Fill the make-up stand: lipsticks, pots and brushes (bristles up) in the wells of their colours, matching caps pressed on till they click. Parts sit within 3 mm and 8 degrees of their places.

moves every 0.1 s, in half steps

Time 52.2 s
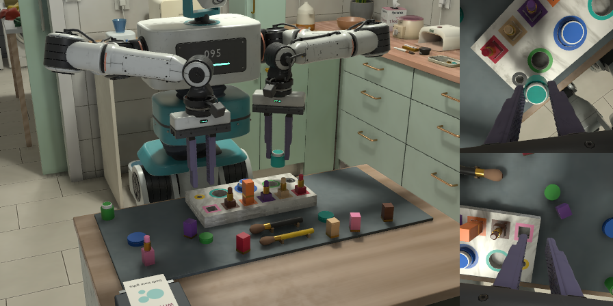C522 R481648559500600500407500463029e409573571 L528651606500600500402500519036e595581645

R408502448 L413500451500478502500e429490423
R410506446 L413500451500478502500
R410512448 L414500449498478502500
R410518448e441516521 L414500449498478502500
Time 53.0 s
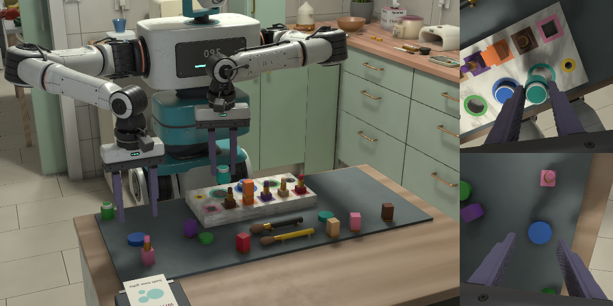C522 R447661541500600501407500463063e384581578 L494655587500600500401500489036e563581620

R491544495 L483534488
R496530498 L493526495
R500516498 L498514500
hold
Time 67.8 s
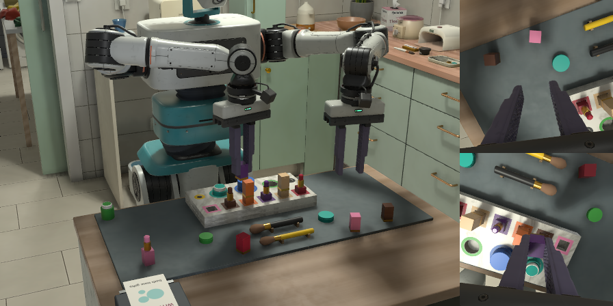C522 R509644569500600500415500447021e434571571 L573647571499600500402499482040e594583643

R568506551500526500500 L592522471498514500500
R554514539500520498500 L580532474500512500500
R537520527500514498500 L565542478498508498500
R518520514 L540548485498506498500e494518487
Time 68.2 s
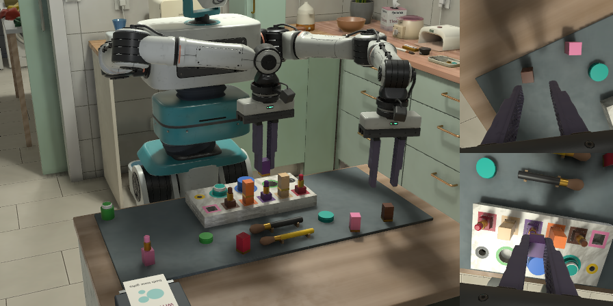C522 R521646578499600500408500462021e446572574 L591653565499600500401499490040e593587640

R505516505 L521546493e497516494
R500510500 L509534495e499514496
L502522498e500506498
L498510500e500500498
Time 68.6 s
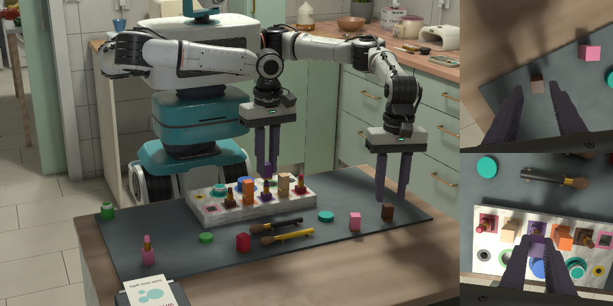C522 R522649579500600500407500462021e447573574 L594661564499600500400499491040e592590639

Le502502502
hold
hold
R500504500500502500500 L500504500
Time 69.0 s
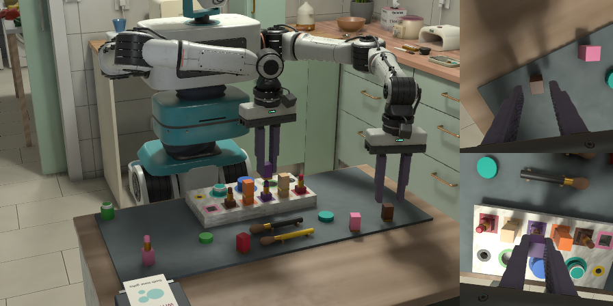C522 R522649579500600500407500462021e447573574 L594661564500600500400500491040e592590639

R500508500 L500508500
R500516500 L500514500
R500522500 L498516500
R500528500 L498520500
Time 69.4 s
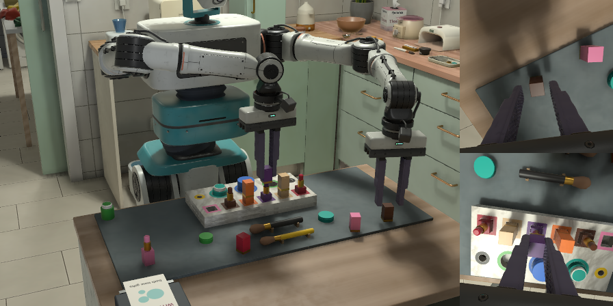C522 R522652579500600500407500463021e447574574 L594664564500600500400500491040e592592639

R500532500 L500522502
R500536500e502510498 L500522500
R500536500 L500518500
R500534500 L500514500
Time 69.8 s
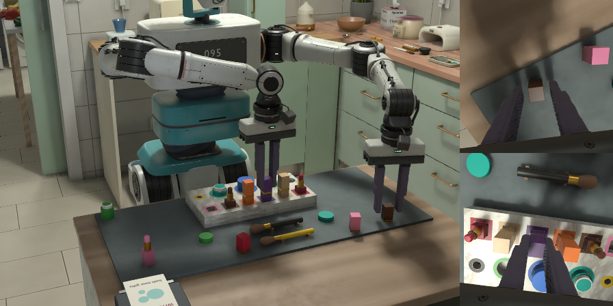C522 R522658578500600500407500463021e448577573 L594668564500600500400499491040e592594639

R498540500 L502510500
R498544500 L502508498
hold
R498532500
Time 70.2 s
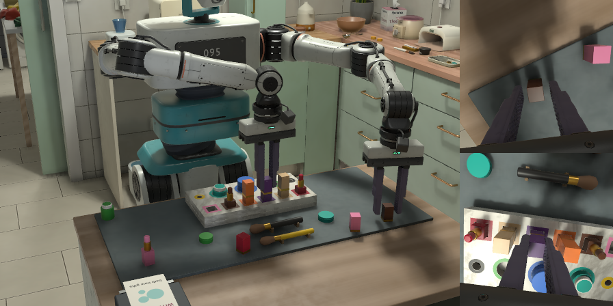C522 R522659578501600499407500463021e448577573 L593670565500600499400500491040e592595639

R498518500
R498502500
R498488500 L500500498
R498486500
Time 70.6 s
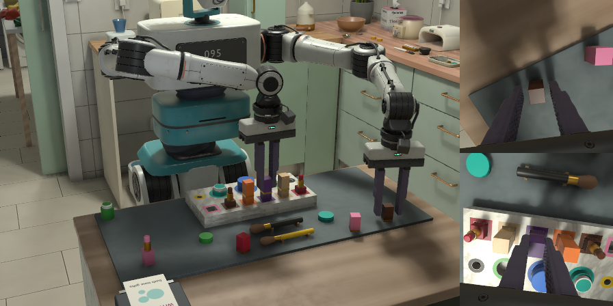C522 R522658578500600500407500463021e448577573 L594670564500600500400499491040e592595639

R500490500
hold
hold
R500508500
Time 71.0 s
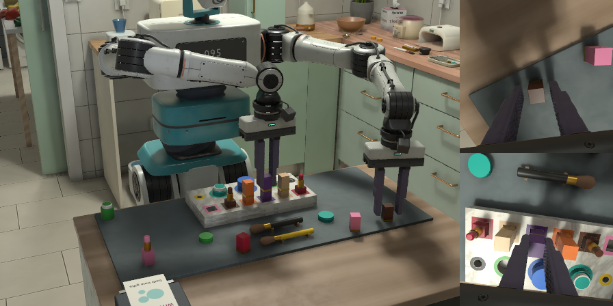C522 R522657578500600500407500463021e448576573 L594670564500600500400500491040e592594639

R500514500500500500512 L500500500500500500468
R500512500
hold
hold
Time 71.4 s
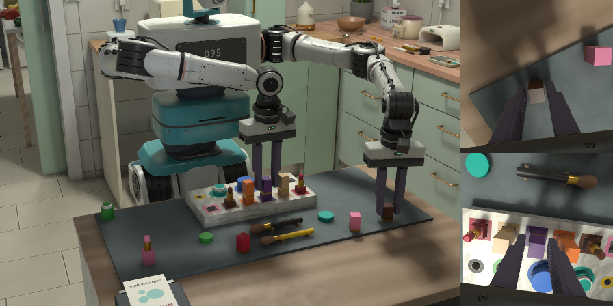C522 R522659578500600500407500463033e448577573 L594670564500600500400500491021e592594639

hold
hold
R500498500
R500486500 L500490500
R498472498 L498474502
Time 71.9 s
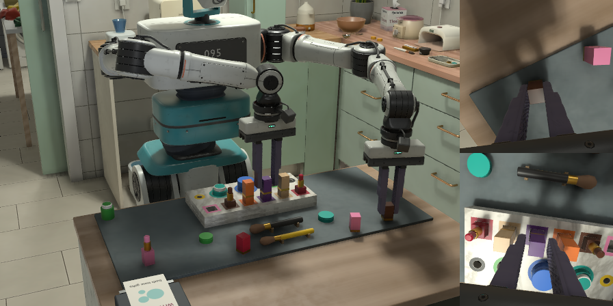C522 R522657578500600500407500463033e448577573 L594668564500600500400500491021e592594639

R493456493 L490450501
R482446484500498500508 L476432501500498500500
R458456463 L451426502500496500500
R437474442500498500500 L431432505502494500500e493460495
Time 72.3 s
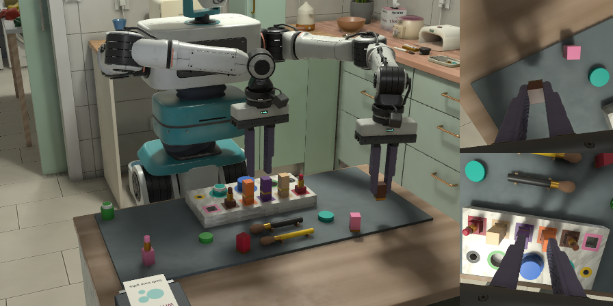C522 R515647572500600500408500462033e442572572 L586654565500600499401500489021e593588640

R424488430500498500500e425494487 L413448505502492500500e489464493
R421496426500498500500e425498489 L403462506502490500500
R421500426500498500500e429504491 L399476506500490500500
R419502425 L397484505500492502500
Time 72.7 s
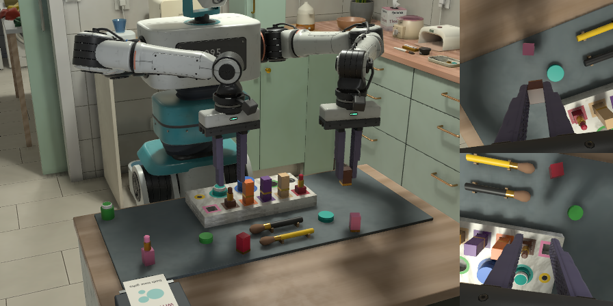C522 R497646556501600500408501460041e425572570 L565646566501600499402501482021e590582638

R419502425500498502500 L397492505500492502500
R421502426500498502500 L395494505500490502500
R421500426500498502500 L395494505500490502500
R421500426498498500500 L395494505502490500500e458490469
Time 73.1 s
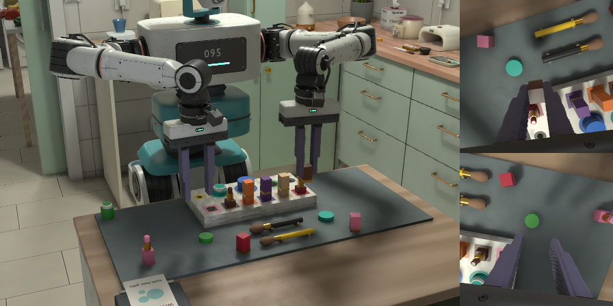C522 R480646540500600501409500459041e412575570 L542645567500600499403500475021e583581632

R420504428498498500500 L395496505502490500500e450486466
R420508428500498502500 L397496505500490500500e450488468
R424512430500498502500 L396494507500490502500e447490469
R433518437 L397494505500492502500
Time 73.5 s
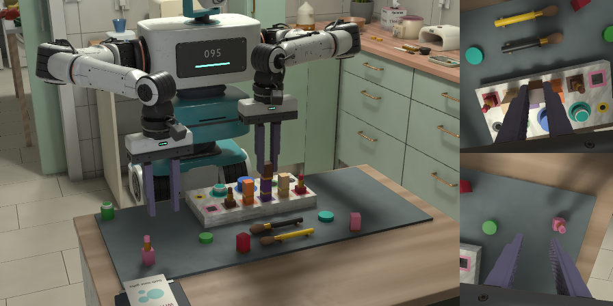C522 R463648525500600501410500457041e404578571 L519644569500600500405500468021e571578624

R448526451498498500500 L403498504500492500500
R464530465 L413502505500492500500
R482528482 L433510504500494502500
R497520494 L453520502500496502500
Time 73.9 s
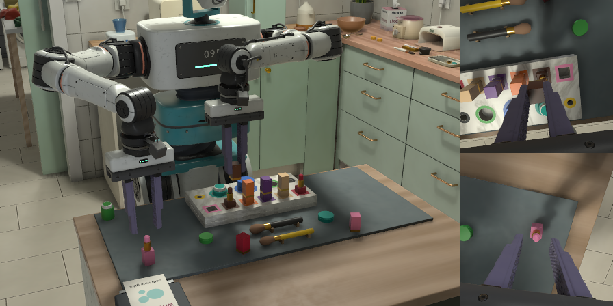C522 R456654518501600500410501457041e402582571 L501645570500600500407500463021e559578619

R500512500 L476522501
L492518499
L502510500
L502504500
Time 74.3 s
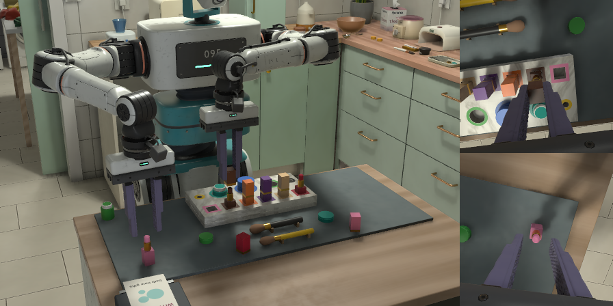C522 R456655518500600500410500457041e402582570 L499648570500600500407500462021e557580618

hold
hold
R502506500 L500504500
R502512498500498500500e504500499 L500510500
R502522498e506504497 L500516500
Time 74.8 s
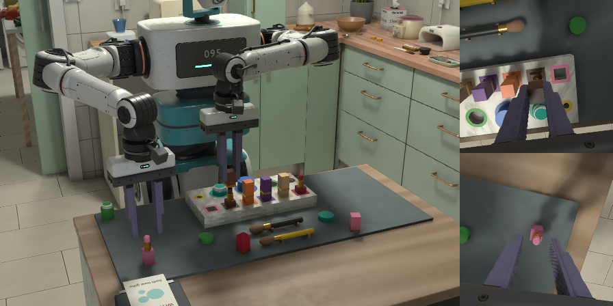C522 R456657518500600500410500456041e402583570 L499650570500600500407500462021e557581618

R502528498e506506497 L500522500
R500534500e500514498 L500528500
R500536500e500516498 L500532498
R500534500 L500534498
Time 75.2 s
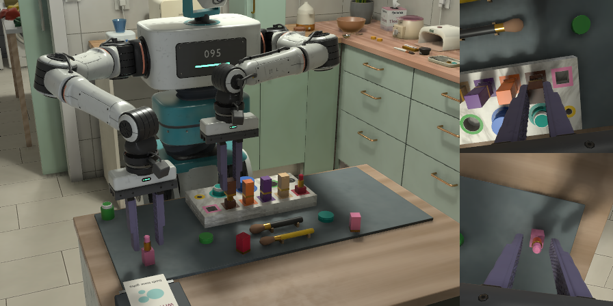C522 R456664518500600500410500456041e403585570 L499656569500600500407500463021e557583617

R500530500 L500536500
R500524500 L500536500498500500500e500514498
R500516498 L500538500e498510498
L500542500
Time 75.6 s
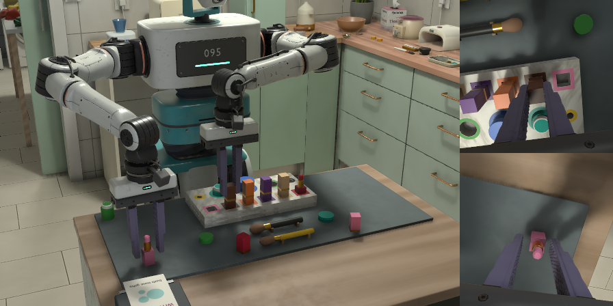C522 R456668518500600500410500456041e403587569 L499658569500600499407500462021e557585617

hold
L500530500
L500516500
R500502498 L500500500
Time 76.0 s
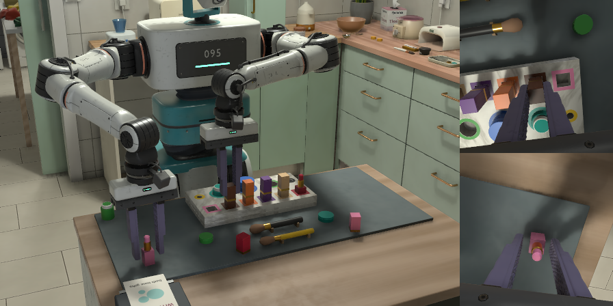C522 R456669518500600500410500456041e403588569 L499658569500600499407500462021e557584617

L500486500
L500484500
hold
hold
L500498500
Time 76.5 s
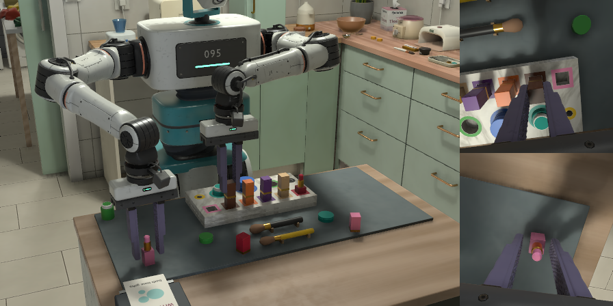C522 R456669518500600500410500456041e403587569 L499656569500600499407500463021e557584617

hold
hold
L500502500
L500510500
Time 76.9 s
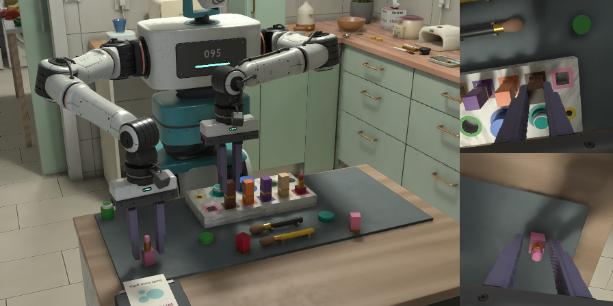C522 R456669518500600500410500456041e403587569 L499656569500600499407500462021e557583617

R500500500500500500474 L500518500500500500511
L500514500
hold
hold
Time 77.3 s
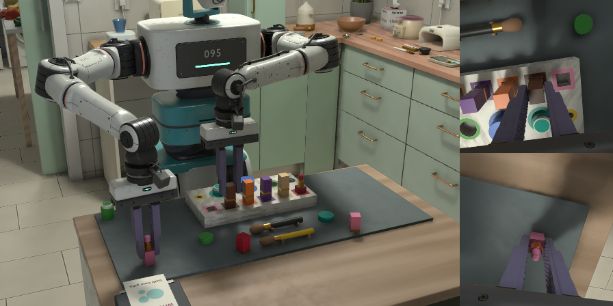C522 R456669518500600500410500456021e403587569 L499658570500600499407500462032e558585617

hold
hold
R500500500 L500498500
R502490502500500500490 L500488500
R505478509 L502476500
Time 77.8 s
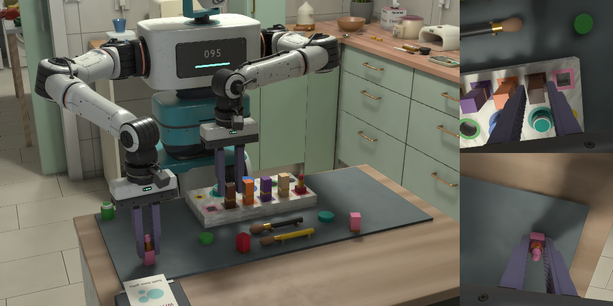C522 R456668518500600500410500456021e403587570 L499658570500600499407500462032e558584617

R519468527 L506460499
R532464548500502500500 L515448496500502500508
R546466568500504500500 L541452491500506500500
R553472579502504500500 L568466484502510500500e534482516
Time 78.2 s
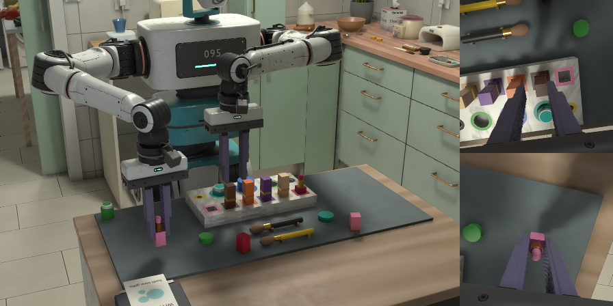C522 R463661528500600499410500457021e401583570 L504648568500600499407500464032e560580619

R556480586502504500500 L587484479502514500500
R558484586502504500500e520478499 L595496478500516500500
R558488586 L599500478500514500500
R558490584502504500500 L600500476500514500500
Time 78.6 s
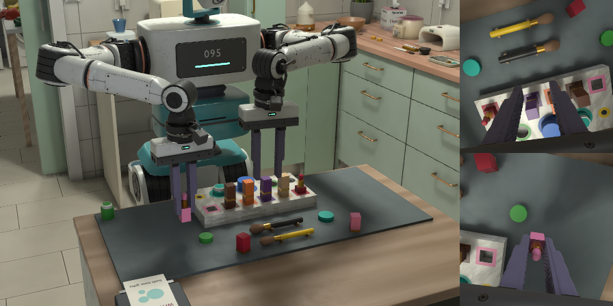C522 R476657547500600499408500460021e405579570 L524646564499600500403499475040e570580623

R555494579 L598502476500516500500
R549496573500504498500 L598502476500516498500
R539504559 L600504476500514498500e522504515
R527512542 L597508478498514498500e519502510
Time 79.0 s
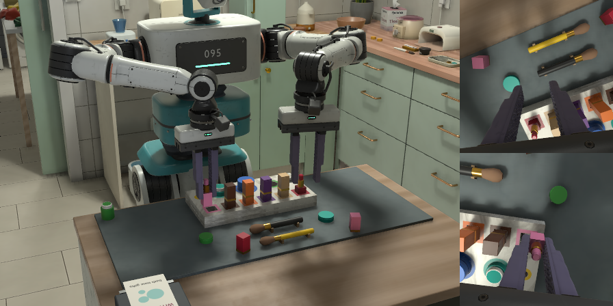C522 R486656562500600499407500462021e412577569 L546646558499600500401499486040e577582627

R515518522 L596514476498516500500
R505518507 L594522477500516500500
R500510500 L583532480500512498500
L566542484498510498500
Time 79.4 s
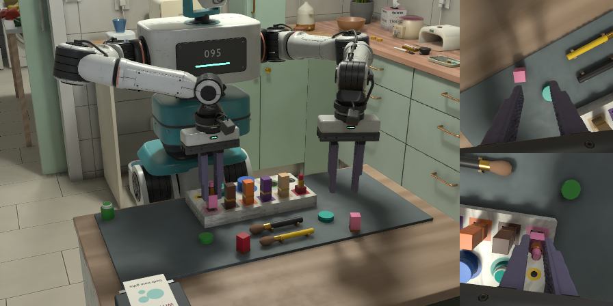C522 R488660565500600500407500462021e414578569 L566651553499600500400499497040e579586628

L542546489498508498500
L523546493
L507534495
L500520498
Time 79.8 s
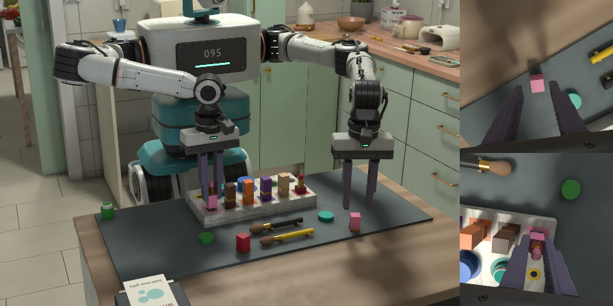C522 R488660565500600500407500462021e414578569 L572660552500600500400500500040e578591627

L500508500
L500504502500500500500
hold
hold
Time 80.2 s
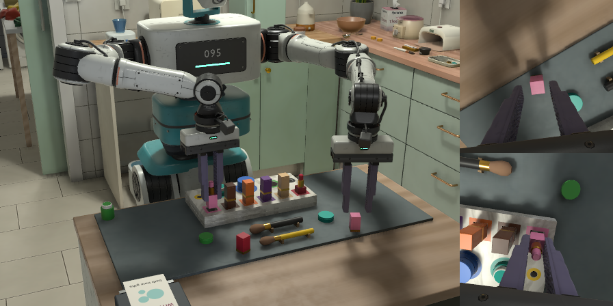C522 R488660565500600500407500462021e414578569 L572662552500600500400500500040e579591627

R498504500 L498504500
R498508500 L498510500500502500500
R500510502 L498518502
R500510502 L498524502
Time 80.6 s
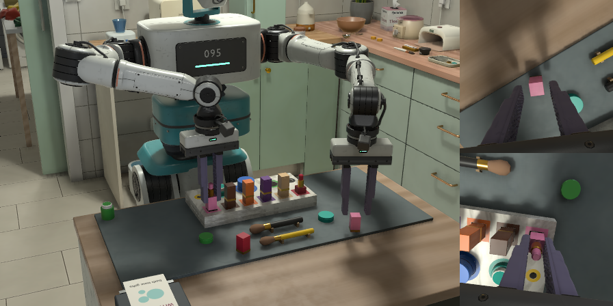C522 R488661565500600500407500462021e414579569 L572664552500600500400500501040e579593627

R500516500 L500526500
R500520500 L500526498e498504498
R500520500 L500520500e498500498
R500516500 L500512500e498504498
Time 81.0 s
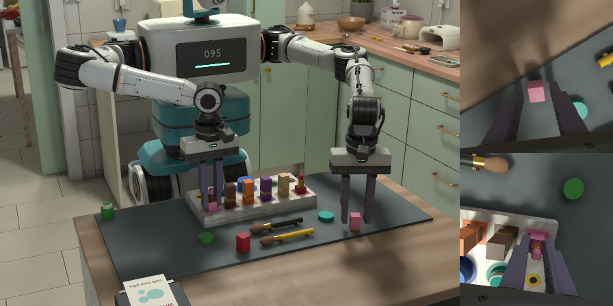C522 R488665565500600500407500462021e414581568 L572669552500600500400500501040e578594627

R500510500
hold
R500502500
hold
R500502500500500500510 L500500500500500500468
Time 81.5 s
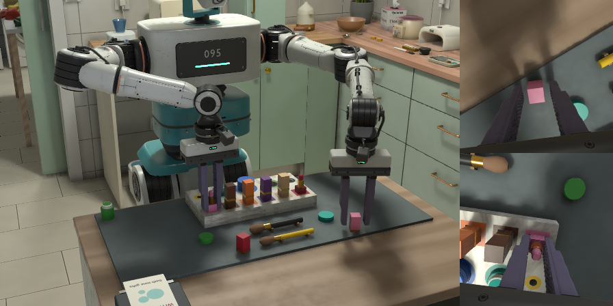C522 R488666565501600500407500462021e415581568 L572670552500600500400500501040e578595627

R500502500500500500508
hold
hold
hold
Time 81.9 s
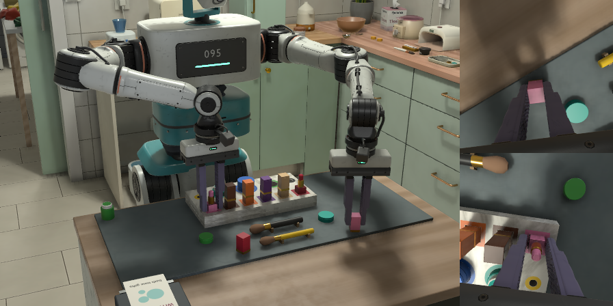C522 R488666565501600500407500462029e415581568 L572670552500600500400500501021e578595627

hold
R500498500 L500498498
R500488500 L498488500
R500474500e500480504 L496474501
R500452500 L490450503500498500500
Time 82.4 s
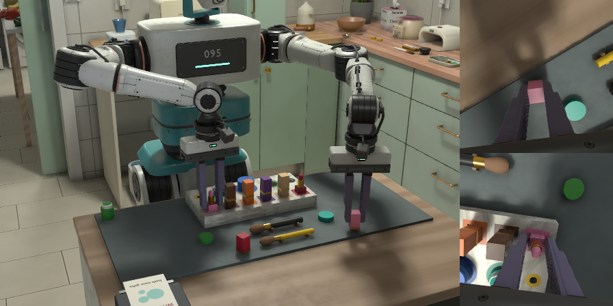C522 R488663565501600500407500462029e414579569 L571667552500600500400500501021e579593627

R496434500500502500522 L475432503500496500500
R476436501500504502500 L451426508500494500500
R451448504500506502500 L428432511502490500500
R425468505502508500500 L414446513502488500500
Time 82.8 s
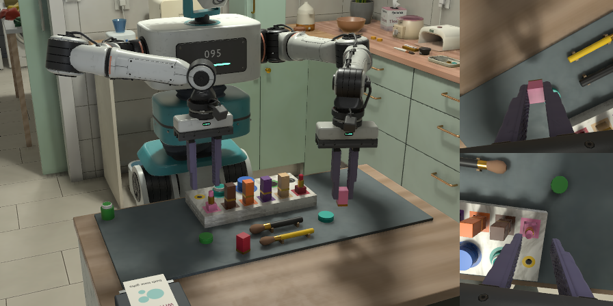C522 R483650566500600499406500465051e408573571 L562652554500600499400500496021e578586627

R405486504502510500500 L403462516500488500500e483472492
R395498505500512500500 L397474515500486502500e477474489
R394500507500514500500 L395484515502486502500
R394502507502514502500 L395492517502486500500
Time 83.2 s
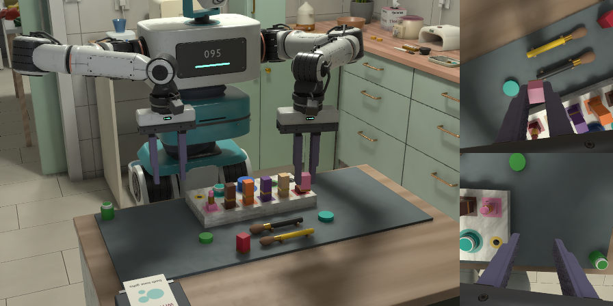C522 R461648567501600499404501473051e386576578 L539646557500600500401500486021e573581625

R395504505502512502500e408522555 L395494517500484500500
R395508505500512502500e409528563 L395494515500484502500
R397514505500512502500e419536567 L395494515500486502500
R406526506502510502500 L395494515500486500500
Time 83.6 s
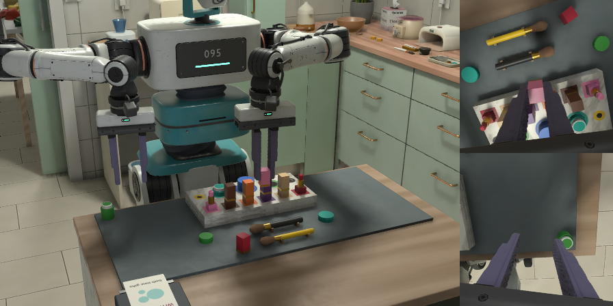C522 R438650568501600500402501483051e366583592 L516644561500600500403500475021e563579620

R419536504502510502500 L395494517500486500500
R443542503 L401496516500486502500
R469544502500504502500 L412500513500488502500e443492487
R488536501 L432510510500490502500
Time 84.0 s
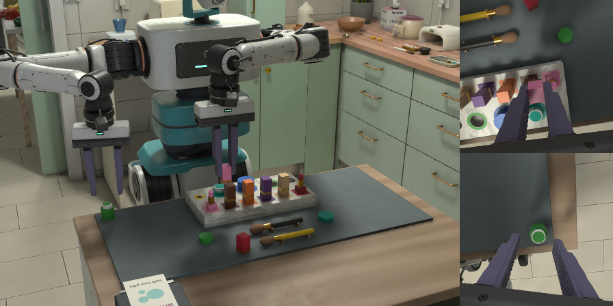C522 R425659569500600500401500488051e357590602 L495643564500600500406500465021e549578616

R496524500 L453520506
L475524503500498502500
R502502500 L492520501
hold
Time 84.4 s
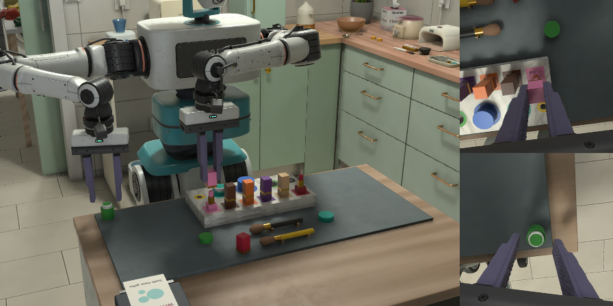C522 R424662569500600500401500488051e357590602 L488648565499600500407499462021e545580615

hold
hold
R500502498 L502504498
R500506496 L502508498
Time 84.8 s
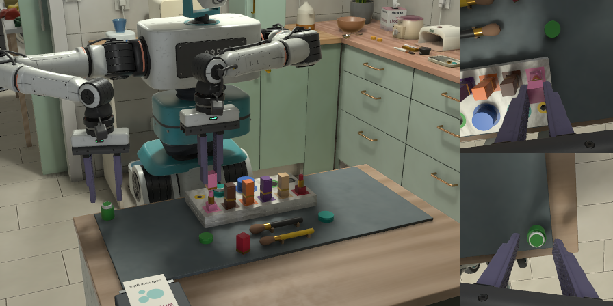C522 R425662569500600500401500488051e357590602 L488649565499600500407499462021e545580615

R500512498 L500516500
R500514498 L500522500
R500516498 L500528500
R500518500 L500532500
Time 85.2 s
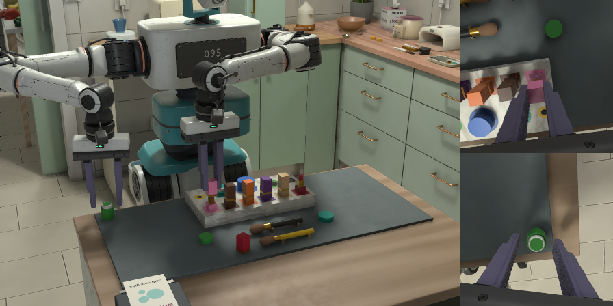C522 R425666569500600500401500488051e358591602 L488654565499600500407499462021e545583614

R500518500 L500534500
R500516500 L500536500
R500512500 L500536500
R500508500 L500536500
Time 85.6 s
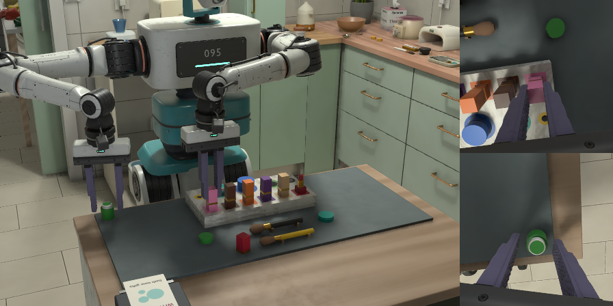C522 R425669569500600500401500488051e358591601 L488658565499600499407499462021e546586614

L500540500
hold
L500528500
L500514500e500498500
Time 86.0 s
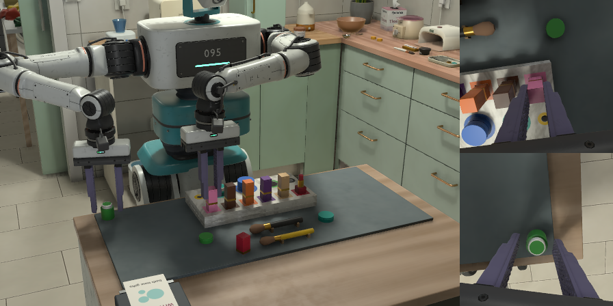C522 R425669569500600500401500488051e358591601 L488658565500600499407499462021e545586614

L500498500
L500484500500500500500
L500482500
hold
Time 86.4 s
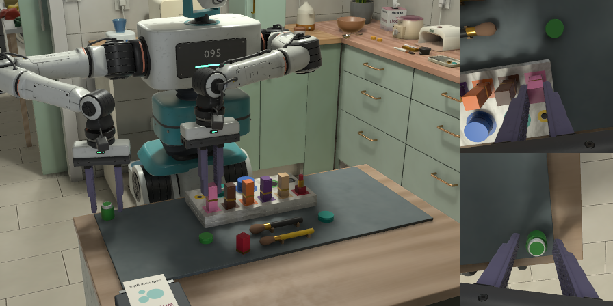C522 R425669569500600500401500488051e358591601 L488656565499600499407499462021e546584614

hold
hold
L500508500
R500500500500500500474 L500516500500500500511
L500514500
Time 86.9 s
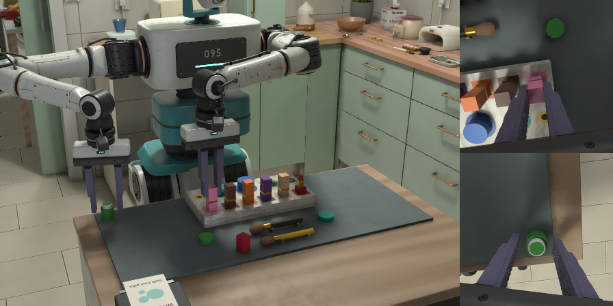C522 R425669569500600500401500488051e358591601 L488658565500600499407499462021e546585614

hold
hold
hold
hold
R500500500500500500491 L500498500
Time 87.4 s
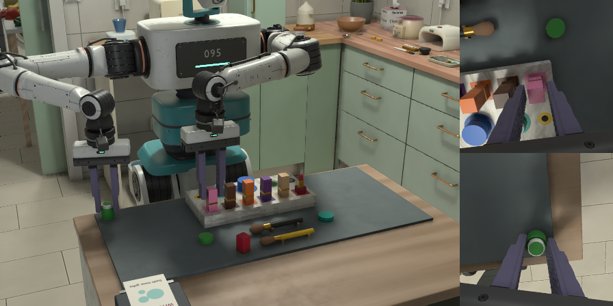C522 R425669569500600500401500488031e358591601 L488658565500600499407499462032e546585614

R500490500 L500488500
R502474502 L502472500
R513452506 L510454501500502500500
R529436510 L522444501500506498524
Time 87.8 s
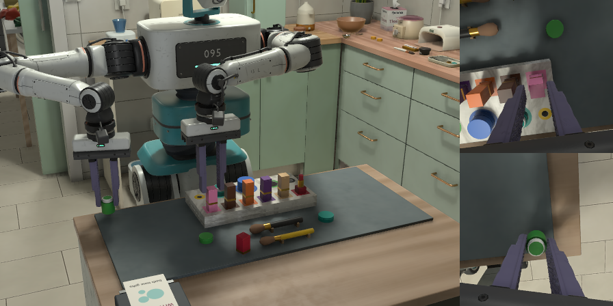C522 R426663569500600500401500488030e358590601 L489652565499600499407499463032e546583615

R554436517 L554454501500518498500
R576444522e547456447 L583472500500528500500e564482518
R591460527e564448439 L603488499500532500500e578490524
R597474530e574452439 L609496501502534500500e577502526
